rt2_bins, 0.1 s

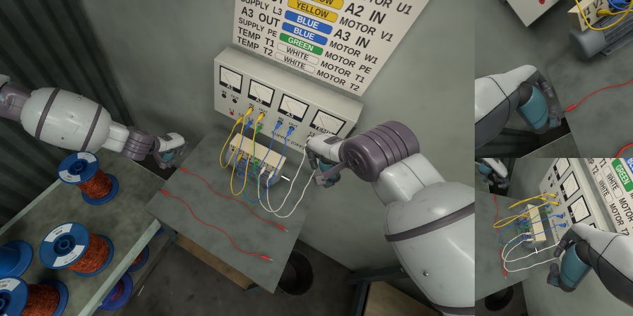R 725 -199 343, 4 -25 -97, 73 67 -15, 7, tips 24 38 133, 26 78 135, 8 54 93. L 673 284 70, 0 0 -100, -100 3 0, 7, tips 24 -39 133, 26 -78 135, 9 -54 93. Base. Camera 336 -116 879, 49 20 -85, 49 -87 8

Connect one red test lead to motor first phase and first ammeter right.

0 123 119 117 131 128 113 238 128 128 128 128 128 128 128 128 128 128 128 128 128 128 128 240 128 128 128 128 128 128 128 128 128 128 128 128
